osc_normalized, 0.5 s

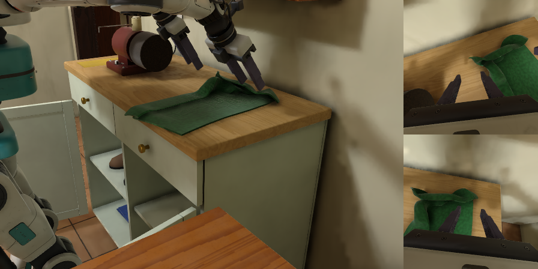R 642 -327 941, 62 5 -78, 5 -100 -2, 59. L 619 -73 948, 53 -4 -85, -14 -99 -5, 61. Camera -40 -1062 1226, 52 75 -41, 82 -57 1

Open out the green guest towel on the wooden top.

[-0.277, -0.047, 0.079, 0.030, 0.369, -0.376, 0.07, -0.245, 0.015, 0.052, 0.006, 0.289, 0.471, 0.05]
